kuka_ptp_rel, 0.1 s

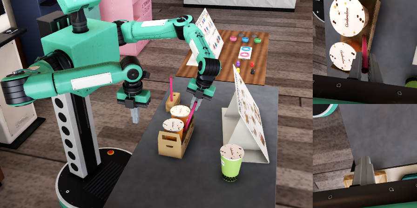R joints 120 51 -108 98 -70 93 -59, 583 -299 309, -1 0 -100, 97 25 -1, 0. L joints 103 9 -106 61 123 -91 -28, 663 13 210, -28 -7 -96, 93 23 -29, 11. Torso joints 603. Base. Camera 1228 -1093 1028, -48 69 -54, 84 54 -5

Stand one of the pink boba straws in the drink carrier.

R: PTP_REL {A1 0.04, A2 0.04, A3 0.01, A4 0.08, A5 0.00, A6 0.01, A7 0.04}
L: PTP_REL {A1 1.09, A2 1.22, A3 -0.64, A4 5.42, A5 -2.24, A6 3.23, A7 3.46}
L: GRIP(8.7)
